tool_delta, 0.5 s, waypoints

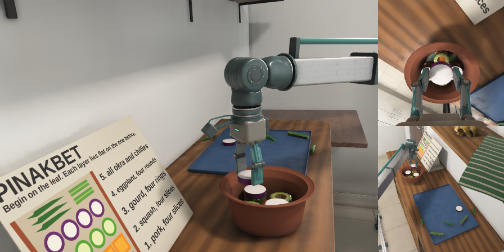R 113 315 700, 0 100 0, -39 0 92, 51. Base. Camera 447, -2 26 96, 100 8 0

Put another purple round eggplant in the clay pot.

R500501563500500500498 B500500500
